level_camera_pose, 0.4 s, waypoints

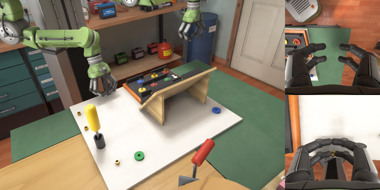R -196 502 712, 18 95 -25, -81 0 -58, 0, tips 18 -8 130, 18 5 130, -18 13 130, -18 -12 130. L 220 373 970, 0 100 0, 86 0 51, 30, tips 18 23 131, 18 -23 131, -18 -22 130, -18 23 131. Base. Camera 529, -4 59 81, 100 7 0
R451625428518595475419500442000t500500500i500500500m500500500r500500500 L555593492500600500586500551030t500500500i500500500m500500500r500500500 B500500500

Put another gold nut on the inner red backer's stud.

R489614431516595474416500446000t500502499i500496498m500497499r500503498 Li500500501m500499501r500500501
